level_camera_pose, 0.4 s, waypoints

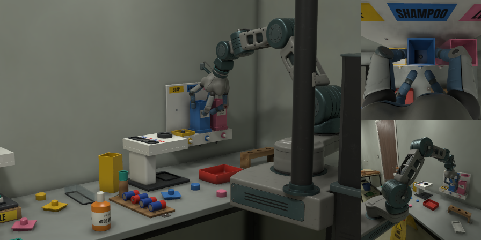R 96 310 2105, -30 87 39, 94 34 -3, 55, tips 0 -48 157, 49 0 157, 0 26 152, -26 0 153. Base. Camera 528, 0 16 99, 100 1 0
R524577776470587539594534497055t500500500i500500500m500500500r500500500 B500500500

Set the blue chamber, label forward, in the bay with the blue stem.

R524577776471587538594533496060t500496500i504500500m500504501r497500501
